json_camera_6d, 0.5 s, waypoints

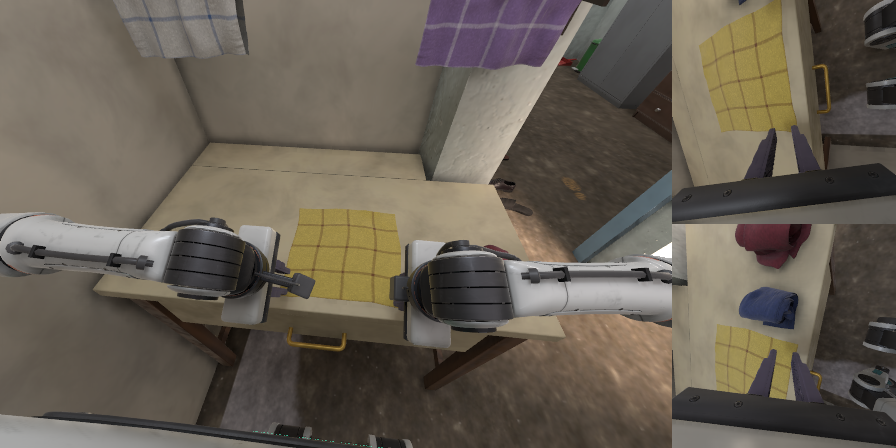R 123 130 475, 2 28 96, -10 96 -27, 28. L -107 111 494, 7 29 95, -9 95 -28, 28. Base. Head 6 49. Camera 1286, 0 -66 -75
{"right": {"position": [0.123, 0.130, 0.475], "rotation": [0.995, 0.088, -0.046, -0.098, 0.957, -0.274], "gripper": 0.028}, "left": {"position": [-0.107, 0.111, 0.494], "rotation": [0.993, 0.070, -0.098, -0.095, 0.955, -0.281], "gripper": 0.028}, "base": [0.000, 0.000, 0.000], "head": [0.099, 0.850]}

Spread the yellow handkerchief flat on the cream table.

{"right": {"position": [0.141, -0.006, 0.561], "rotation": [0.983, 0.169, 0.075, -0.104, 0.841, -0.532], "gripper": 0.031}, "left": {"position": [-0.089, -0.024, 0.579], "rotation": [0.976, -0.013, -0.218, -0.108, 0.839, -0.533], "gripper": 0.028}, "base": [0.000, 0.000, 0.000], "head": [0.099, 0.849]}
